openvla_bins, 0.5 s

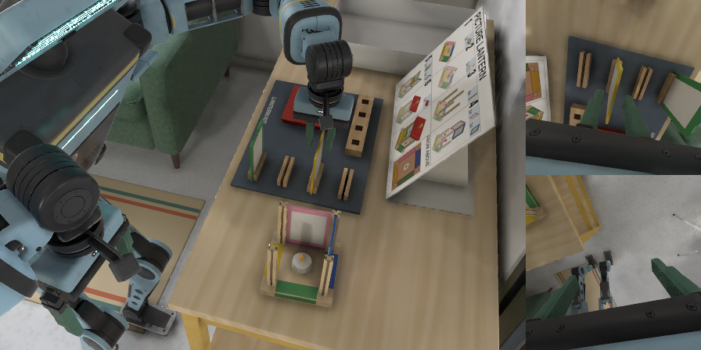R -216 151 684, 0 66 75, -39 69 -61, 110. L 121 -70 1092, 0 67 75, -96 -20 19, 30. Base. Camera 904, 0 -66 -75

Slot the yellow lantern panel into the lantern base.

128 128 128 128 128 128 255 128 141 143 128 128 128 70 128 128 128
